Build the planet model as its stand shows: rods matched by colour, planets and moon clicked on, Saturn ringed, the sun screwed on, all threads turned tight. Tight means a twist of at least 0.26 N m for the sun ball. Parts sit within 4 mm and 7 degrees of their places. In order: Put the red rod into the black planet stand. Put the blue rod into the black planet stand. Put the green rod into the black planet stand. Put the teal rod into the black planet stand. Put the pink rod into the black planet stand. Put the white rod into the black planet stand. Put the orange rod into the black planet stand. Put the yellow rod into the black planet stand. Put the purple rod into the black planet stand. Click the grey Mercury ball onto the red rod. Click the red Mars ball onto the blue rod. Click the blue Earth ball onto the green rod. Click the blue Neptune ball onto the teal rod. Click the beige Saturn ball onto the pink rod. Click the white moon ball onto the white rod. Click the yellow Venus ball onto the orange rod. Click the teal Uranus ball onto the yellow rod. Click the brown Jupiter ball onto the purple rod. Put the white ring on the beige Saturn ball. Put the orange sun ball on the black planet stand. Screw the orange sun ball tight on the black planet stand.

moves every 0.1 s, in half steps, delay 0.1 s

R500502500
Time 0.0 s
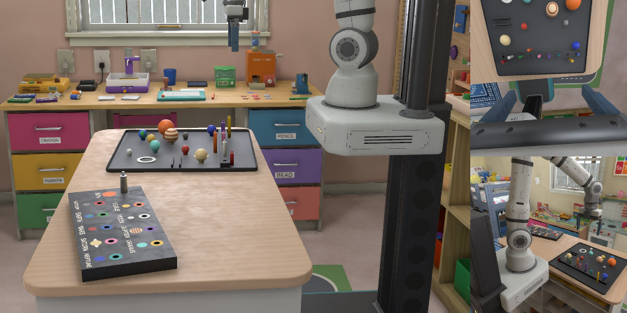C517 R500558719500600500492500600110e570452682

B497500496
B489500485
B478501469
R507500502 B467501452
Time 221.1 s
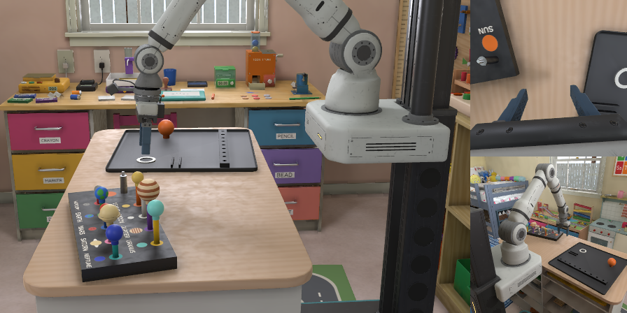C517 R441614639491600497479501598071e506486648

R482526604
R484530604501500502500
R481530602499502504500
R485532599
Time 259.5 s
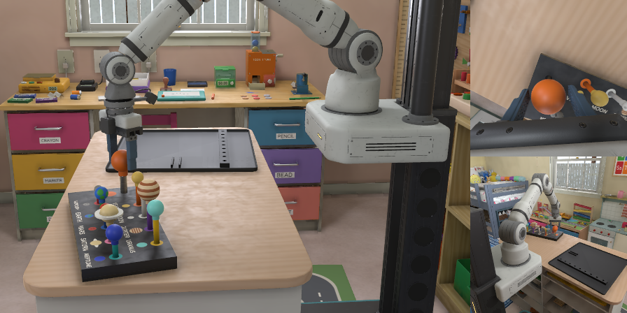C517 R433613599500600500581499442065e502499626

R500502500500392500500
R500502500500392500500
R500502500500390500500
R500502500500390500500
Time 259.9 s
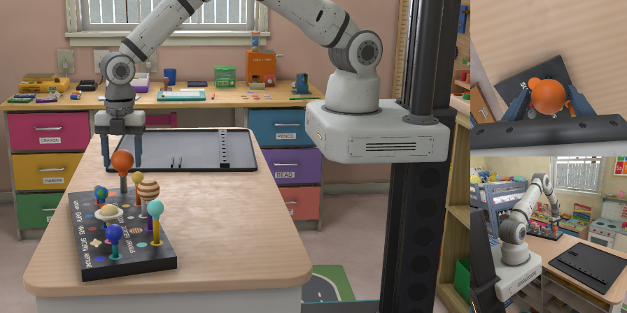C517 R433613599500600500599500517065e502499626

R500502500500392500500
R500502500500392500500
R500502500500392500500
R500502500500390500500
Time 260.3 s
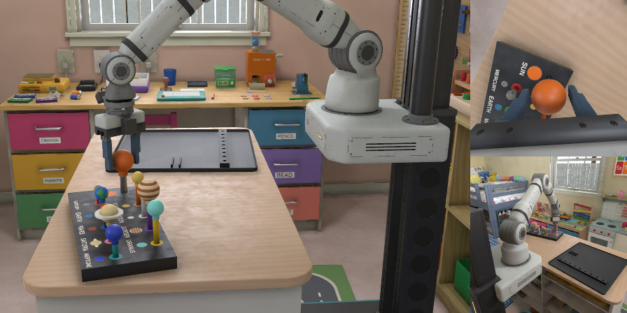C517 R433613599500600500556500583065e502499626

R501502502500390500500
R501502502500392500500
R502502499500392500500
R502502499500392500500
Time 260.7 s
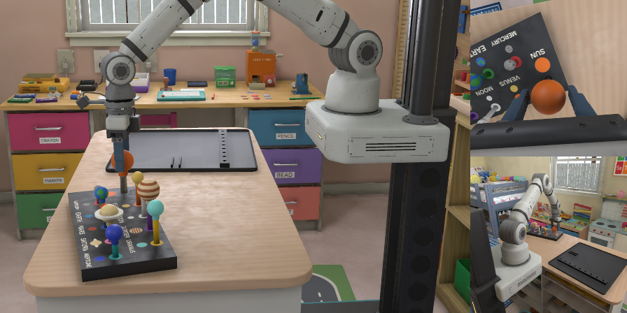C517 R433613599500600500480500598065e502499626

R500502500502392499500
R500500500500392500500
R500502500500390500500
R500502500500390500500
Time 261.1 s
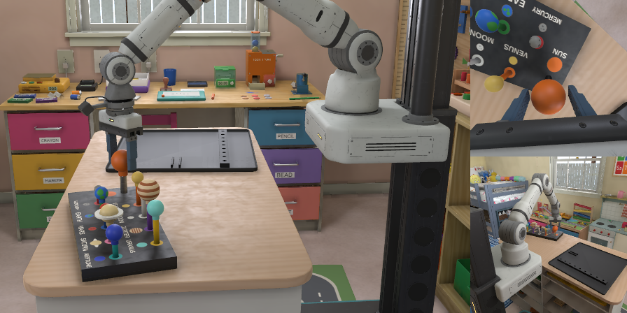C517 R433613599500600500416500554065e502499626

R500502500500392500500
R500502500500392500500
R500502500500390500500
R500502500500390500500
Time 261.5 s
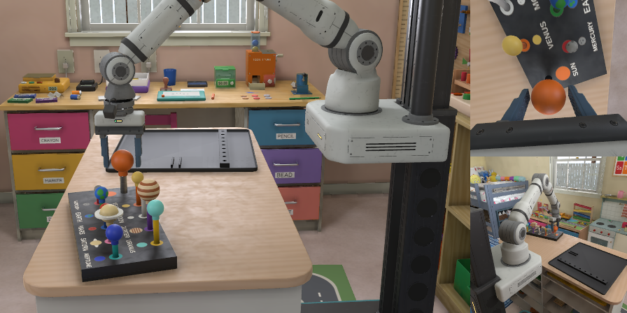C517 R433613599500600500403500477065e502499626

R502502499500392500500
R502502499500392500500
R500500500500392500500
R500502500500392500500
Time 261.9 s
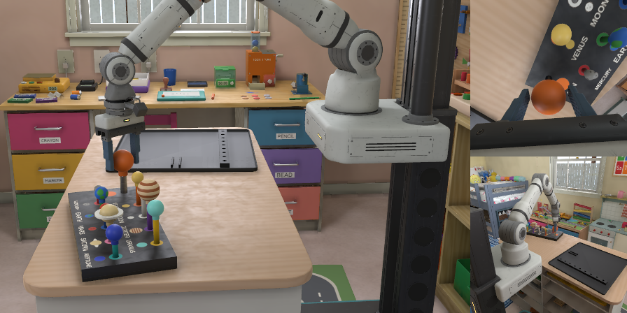C517 R433613599500600500457500410065e502499626

R500502500500396500497
R500502500498420501500
R500502500498448501496
R501502502500476500500
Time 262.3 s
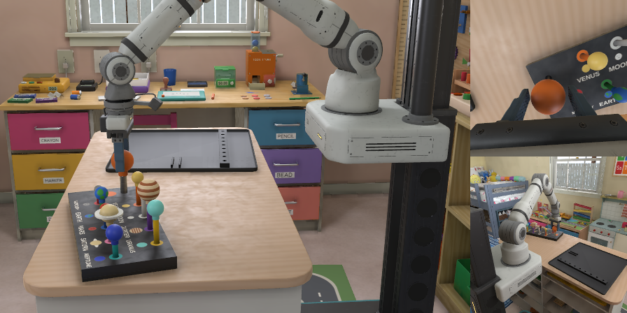C517 R433613599500600500515500401061e502499626

R500500500500494500497
R500500500500502500500
R500502500500506500497
R500502500500518500500
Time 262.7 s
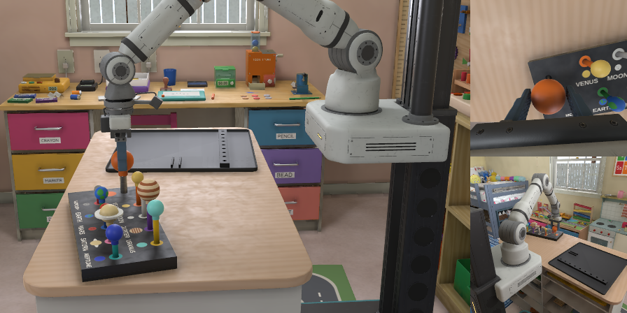C517 R433613599500600500516500401055e502499626

R500502500500534500497
R502502499500566500500
R502502499500594500500
R502502499500608500500
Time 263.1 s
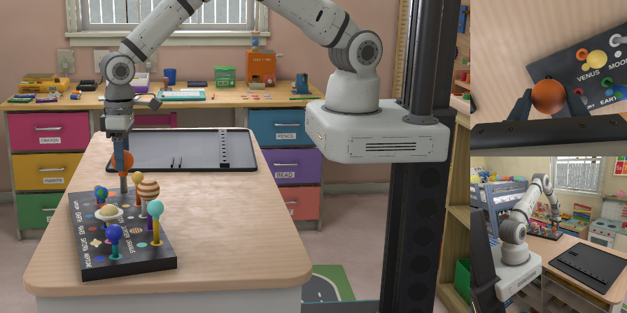C517 R433613599500600500481500402053e502499626

R502502499500610500500
R502502499500610500500
R502502499500610500500
R502502499500610500500
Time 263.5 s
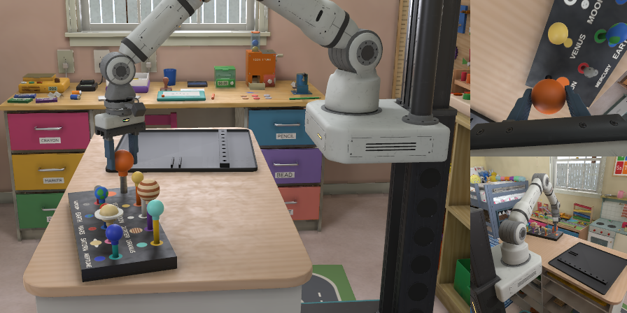C517 R433613599500600500416500446053e502499626

R500502500500610500500
R500502500500610500500
R500502500500610500500
R499502498500610500500
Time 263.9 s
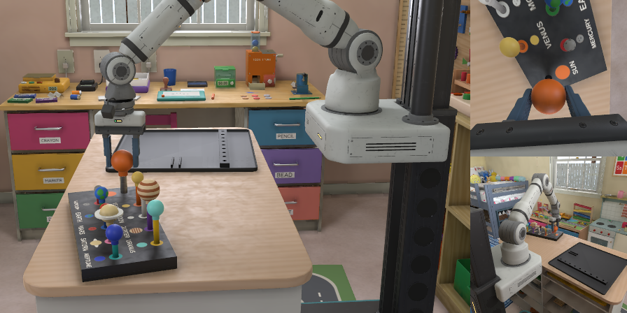C517 R433613599500600500405500533053e502499626

R499502498500610500500
R500500500500610500500
R500500500500610500500
R500500500500610500500
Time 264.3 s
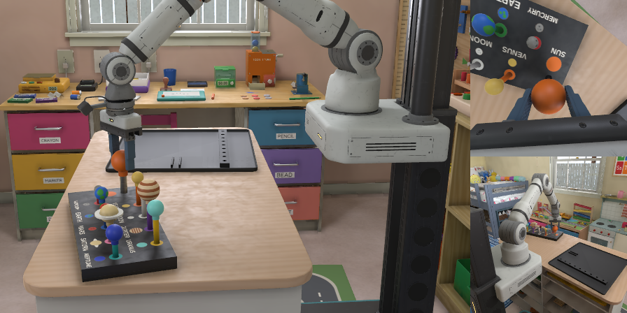C517 R433613599500600500449500586053e502499626

R500500500500610500500
R500500500500610500500
R500500500500610500500
R500500500500610500500
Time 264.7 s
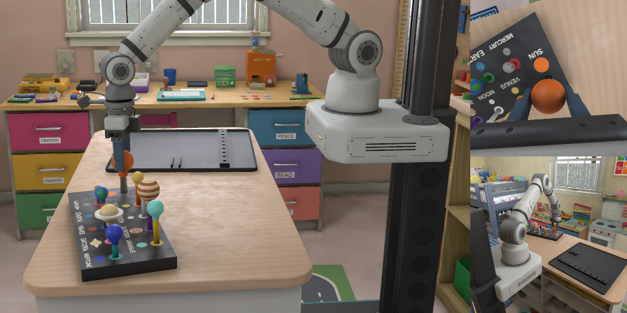C517 R433613599500600500537500593053e502499626

R500500500500610500500
R500500500500610500500
R500500500500610500500
R500500500502610499500
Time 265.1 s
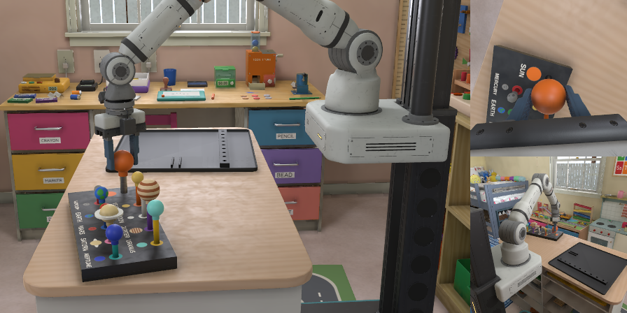C517 R433613598500600499588500547053e502499626

R500500500502610499500
R500500500500610500500
R500500500500610500500
R500500500500612500500
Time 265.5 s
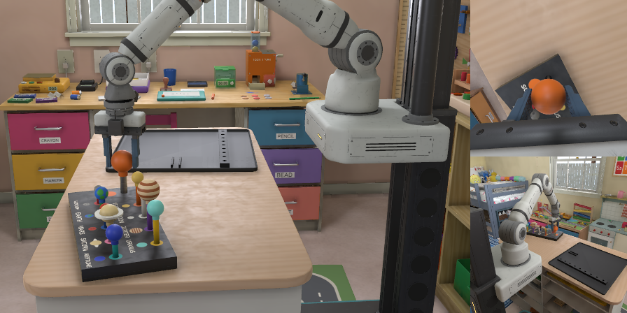C517 R433613598500600500595500469053e502499626

R500500500500604500500
R500500500501566502500
hold
R500500500500504500500
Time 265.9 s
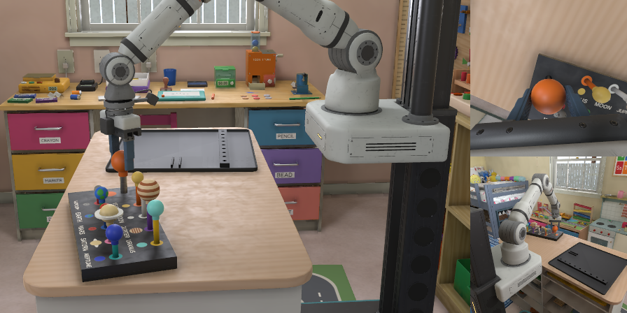C517 R433613599500600500561500421053e502499626

hold
R500500500500500500511
R500502500500498500500
R500502500500494500500
R502502499500484500500
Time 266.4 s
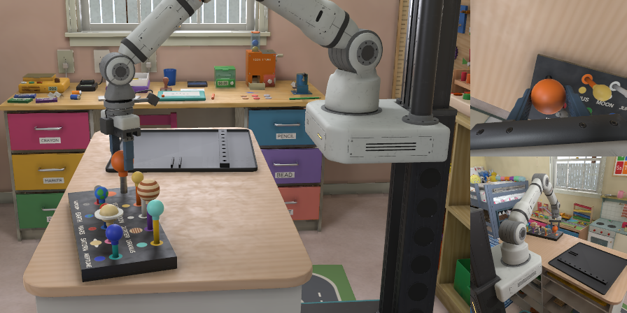C517 R433613598500600500561500421058e502499626

R502502501500468500500
R501502502500436500500
R500502500500410500500
R500502500500396500500
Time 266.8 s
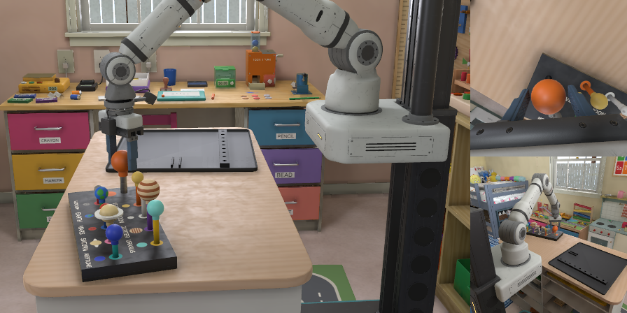C517 R433613599500600500589500455064e502499626

R502502499500394500500
R500502500500394500500
R500502500500394500500
R500502500500394500500
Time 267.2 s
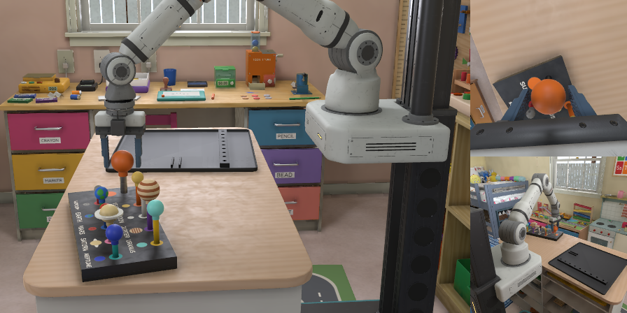C517 R433613599500600500598500521064e502499626

R502502499500394500500
R500502500500394500500
R500502500499394498500
R501502502499394498500
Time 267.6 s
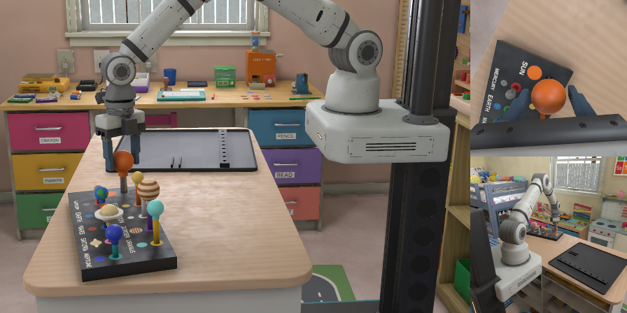C517 R433613598500600500555500584064e502499626

R501502502500394500500
R500502500501394502500
R500502500500398500497
R502502499500422500500
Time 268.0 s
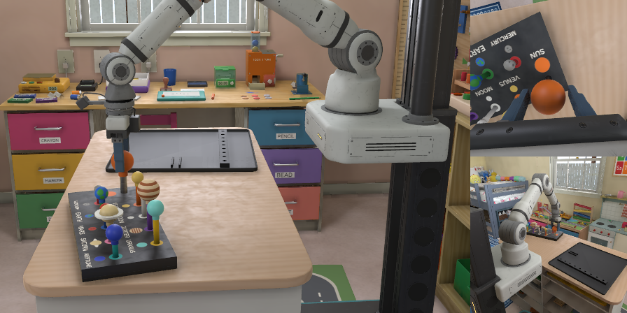C517 R433613599500600500481500598064e502499626

R500502500500450500497
R500500500500476500500
R500502500500494500497
hold
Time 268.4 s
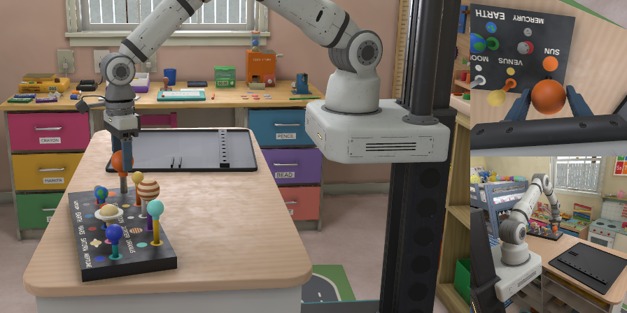C517 R433613599500600500450500587056e502499626

R502502499500504500497
R502500499500518500500
R500500500500536500500
R500500500500566500500
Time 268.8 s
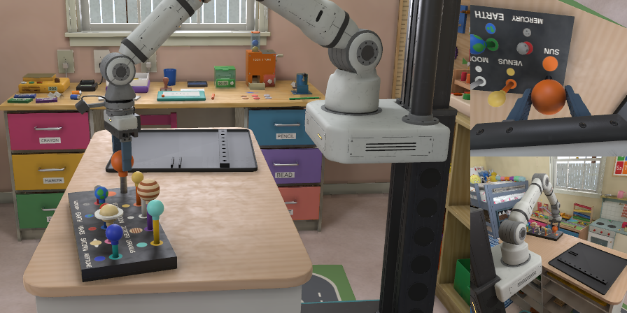C517 R433613599500600500463500593054e502499626

R500500500500596500500
R500500500500610500500
R500500500500604500500
R500500500500566500500
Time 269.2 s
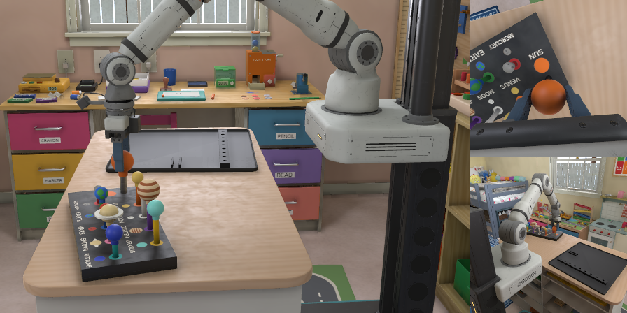C517 R433613599500600500534500594054e502499626

hold
R500500500500504500500
hold
hold
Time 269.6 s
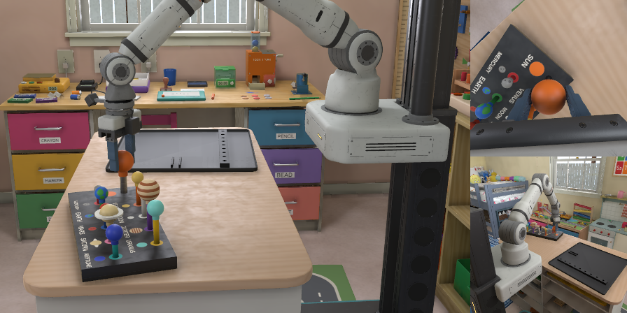C517 R433613599500600500544500590054e502499626

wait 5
R500498500500546500500
R500498500500590500500
R500498500500610500500
R502498499500604500500
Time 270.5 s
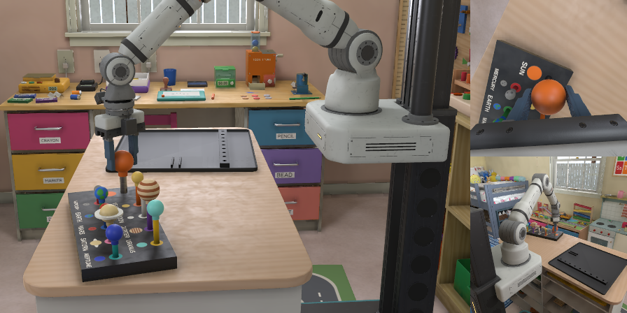C517 R433613599500600500583500556054e502499626

R502498499500566500500
R500500500500526500500
hold
hold
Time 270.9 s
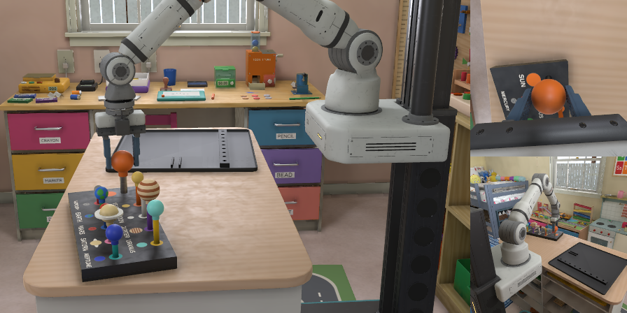C517 R433613599500600500596500529054e502499626

R500500500500546500497
R500500500500592500496
R500500500500610500508
R501502502500608500500
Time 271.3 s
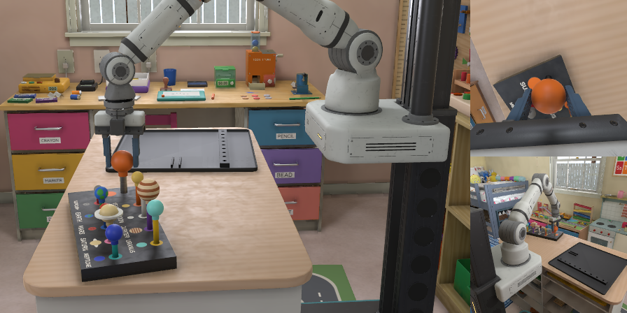C517 R433613599500600500598499480054e502499626

R500502500501572502500
hold
R500502500500508500500
hold
